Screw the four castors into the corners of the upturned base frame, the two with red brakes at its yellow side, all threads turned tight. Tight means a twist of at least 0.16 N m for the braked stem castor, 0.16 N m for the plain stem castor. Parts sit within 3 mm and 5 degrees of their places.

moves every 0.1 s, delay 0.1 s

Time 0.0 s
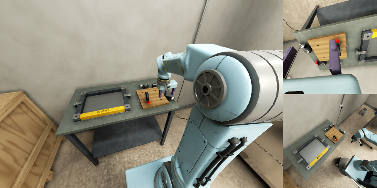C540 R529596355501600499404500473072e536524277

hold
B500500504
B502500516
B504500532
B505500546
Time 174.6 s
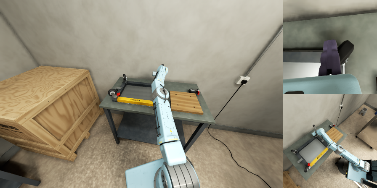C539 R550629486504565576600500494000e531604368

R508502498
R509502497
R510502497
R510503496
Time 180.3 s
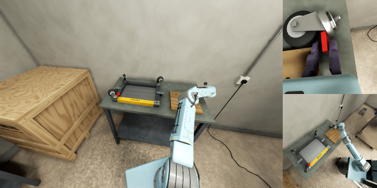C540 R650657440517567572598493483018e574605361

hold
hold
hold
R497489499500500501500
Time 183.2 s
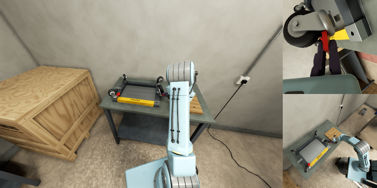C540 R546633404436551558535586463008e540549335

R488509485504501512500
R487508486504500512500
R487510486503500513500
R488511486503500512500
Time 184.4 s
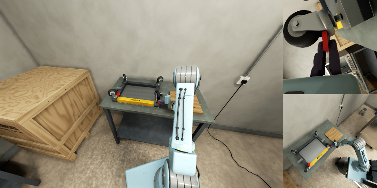C540 R536643393426526562509595471008e549556341

R501504500
R501505500
R500507500499500500500
R500508501
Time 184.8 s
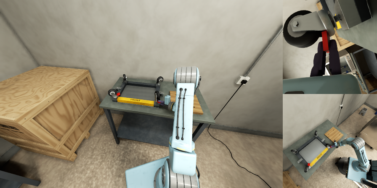C539 R536644393425524562508596472008e550557343

hold
hold
R499506503
hold
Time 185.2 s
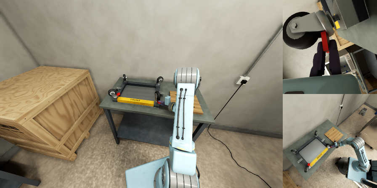C539 R536645393425523562508596473009e551558344

R499505503
R499498503
R499492503
R500493501495501498500
R501495499495501498500
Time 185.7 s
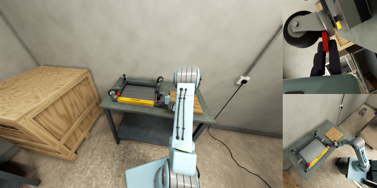C540 R536644393425526561508595471008e550556342

R502498499497501499500
R501500500499500500500
R500501500
R499502500
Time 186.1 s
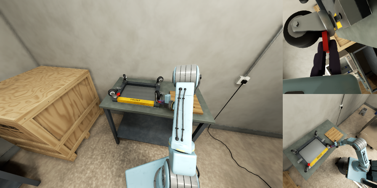C540 R537643393427531561510593465008e548554340

R500504500
R500506500
R500508500
R500510501
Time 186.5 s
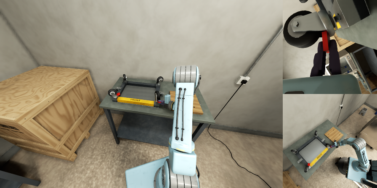C539 R537644393426529561510594467008e548555341

hold
R500508502
R499507502
R499507502
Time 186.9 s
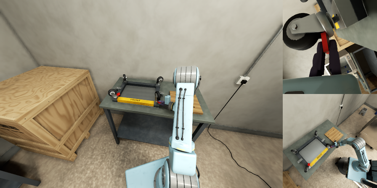C539 R537645393426528561509594468009e549556342

R499506502
R499500502
R499494502
R498494501498500498500e489494495
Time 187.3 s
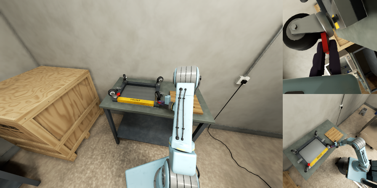C539 R537644393426529561509594467009e549556342

R497496501e490496498
R497499501500500499500e496498500
R500500500500500500500
R501501500
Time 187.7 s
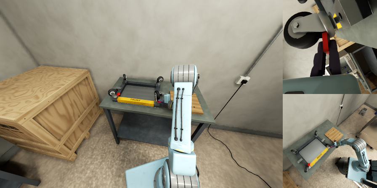C540 R536643393427532560511593465008e546554340

R500502500
R500504500
R500506500
R500508500
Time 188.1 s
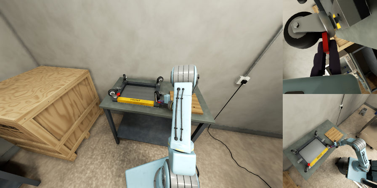C539 R536644393427532560511593465008e546554341

R500511501
hold
hold
hold
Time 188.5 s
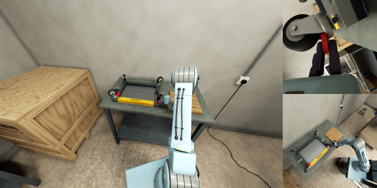C539 R536645393426530561511594467010e547556343

R499500502
R499494502
R498494501497500499500
R498496501497500499500
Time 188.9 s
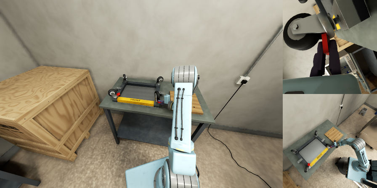C540 R536644393427531560511593466008e547555341

R499499502
R500500501
R501501500
R500502500
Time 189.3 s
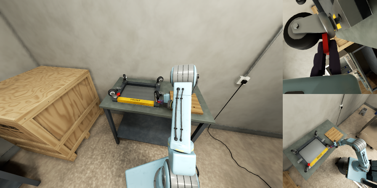C540 R535643394427534559512592463008e545554340

R500504500
R500506500
R500509500
R500511500
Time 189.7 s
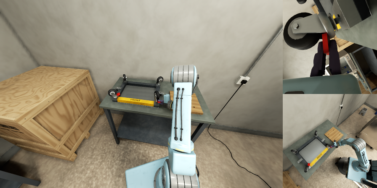C539 R536644394427532560511593464008e546555341

R499511502
R499509502497501499500
hold
R499507502
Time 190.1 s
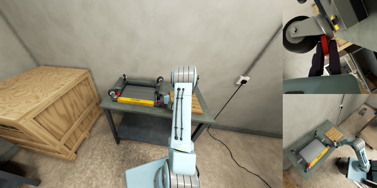C539 R536645394427531560511593465010e547556342

R499506502
R499500502
R499495502
R501495502
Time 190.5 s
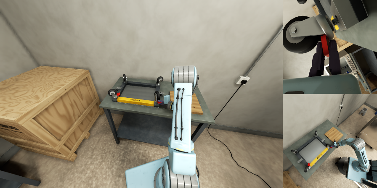C539 R536645394427531560511593465009e547555342

R503497503
R502499503499500500500
R501500500
R500501499
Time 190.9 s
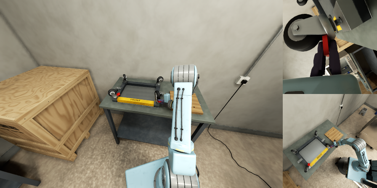C540 R536644395427534560512592462008e546554340

R500502500
R500504500
R500507500
R500510501
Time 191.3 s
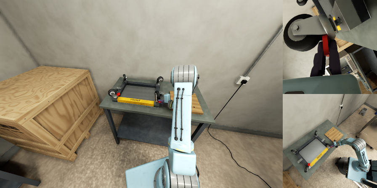C539 R536644395427533560511592463008e546555341

R500512501
R500511502
hold
hold
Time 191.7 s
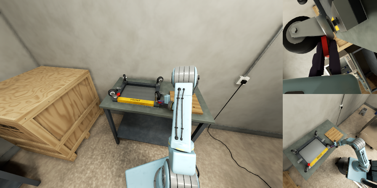C539 R537645394427531560511593465010e548556343

R499502503
R499496503
R499494503500500499500
R499497502
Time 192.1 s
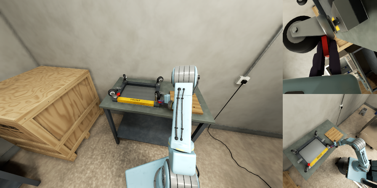C540 R537644394427533560511592463008e547555341

R500499501501500499500
R500500500
R500501500
R500502500
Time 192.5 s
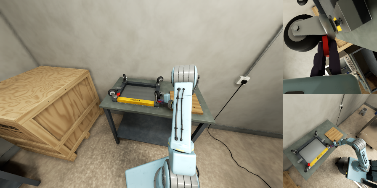C540 R536644395427533560512592464008e546554341

R500504500
R500506500
R500509500
R500511501
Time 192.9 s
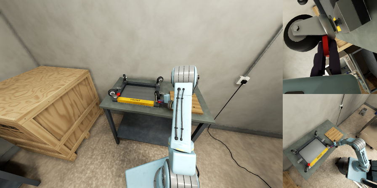C539 R536644395427532561512593466008e547555342

R500511502498500500500
hold
hold
hold
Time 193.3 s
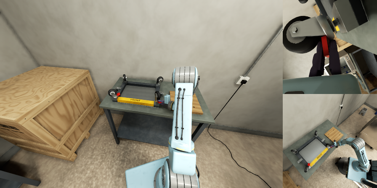C539 R537645395426530561511594467009e548557343

R498501503
R498495503e490494495
R498494503
R499496501501500499500
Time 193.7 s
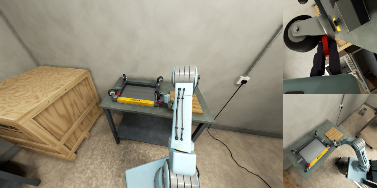C540 R536644395427532560512593465008e547555341

R501498500
R501500500
R500501500
R500502500
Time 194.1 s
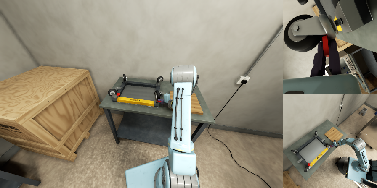C540 R536643395427532560513593466008e546555341

R500504500
R500506500
R500508500
R500510500
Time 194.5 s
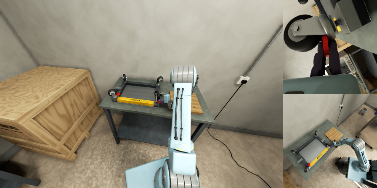C539 R536644395427531561512594467008e546556342

R500510501
hold
hold
R499502503
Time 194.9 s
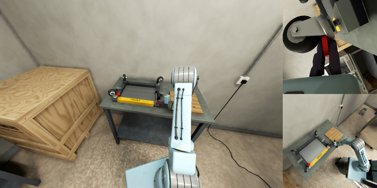C539 R537645395426529561511594469009e547557343

R499495503
R499494502499500500500
R499496501
R500498501501500502500
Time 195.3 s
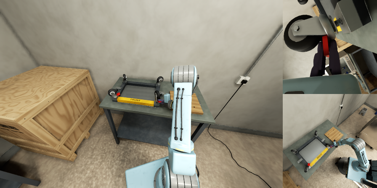C540 R536643395427531560512593466008e546555341

hold
R501501500
R500502500501500500500
R500504500
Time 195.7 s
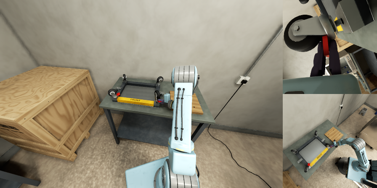C540 R536643395426530560511594466008e547555342

R500506499
R500507499
R500510500
hold
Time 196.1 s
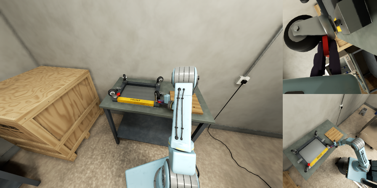C539 R536645395426528561510595469008e548557343

hold
R499508502
hold
R499506502
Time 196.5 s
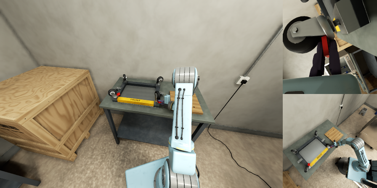C539 R536645395426527561510595470009e549557344

R499500502
R499495503
R499494503498500499500
R499496502499500499500
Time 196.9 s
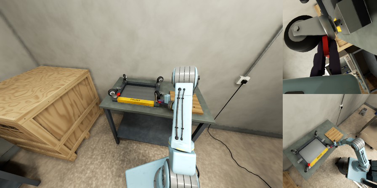C540 R536644395426529561511594467008e548556342

hold
R500500500
hold
R500502500
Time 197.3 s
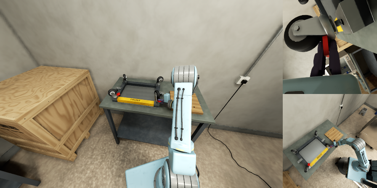C540 R536643396427531560512593466008e547555341

R501504500
R501506500
R501508500
R500510500
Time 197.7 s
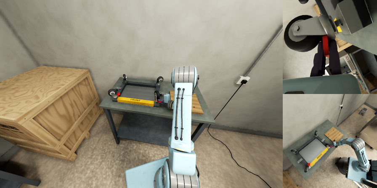C539 R536644396426530561511594468008e548556343

R500510501
hold
hold
hold
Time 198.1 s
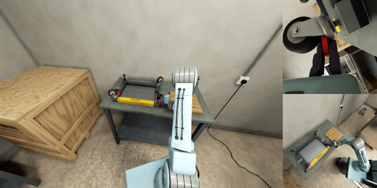C539 R536645396426528561511594469009e548557344

R499501503
R499495503
R498494501
R497496498499500499500
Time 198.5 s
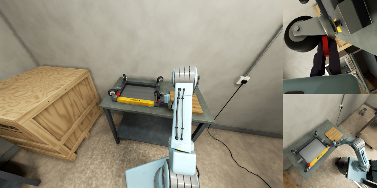C540 R536644396426530561511594467008e548556342

R499498498500500499500
hold
hold
hold
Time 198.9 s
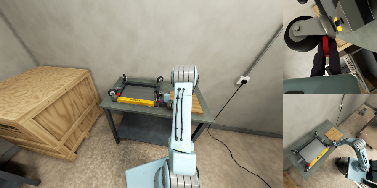C540 R536643395427532560513593466008e546554341

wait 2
R500500500503500501500
R500500500506501502500
hold
R500500499
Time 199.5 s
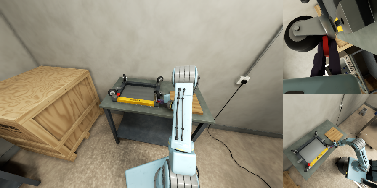C540 R536644395427528562511595470008e547555341

R500501500
R500501500
R500502500
R500502500
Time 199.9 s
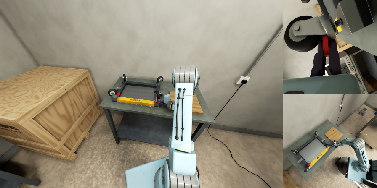C540 R536644395427528562511595470008e548556342

R500503500
R500504500
R500505500
R500504500
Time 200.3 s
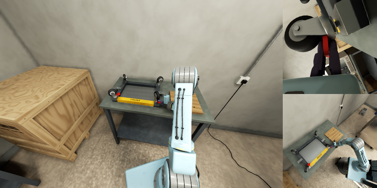C540 R536646395427528562511595470008e548557343

R500502500
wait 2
R500501500500500500513
R500500500
R501501499
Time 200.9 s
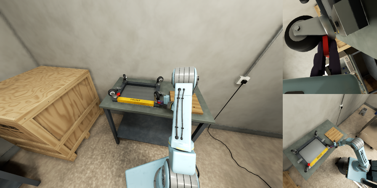C539 R536646395427528562511595470009e548558343

R503501497e499501501
R511496491501500498500
R517492486502500494500
R513490488504501484500
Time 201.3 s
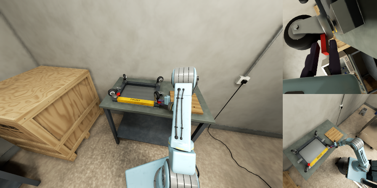C540 R538646393427529562512595470021e549557343

R503490495505500473479
R495489499505498467500
R495490501505497466500
R494491502503496467500e453483474
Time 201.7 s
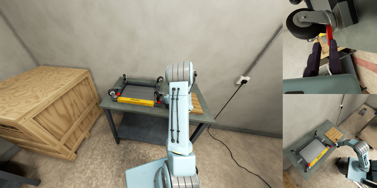C539 R541642390440548564544587477012e536548334

R494491503502495466500
R494491502500493467500
R495492501498492468500
R494491501496491468500
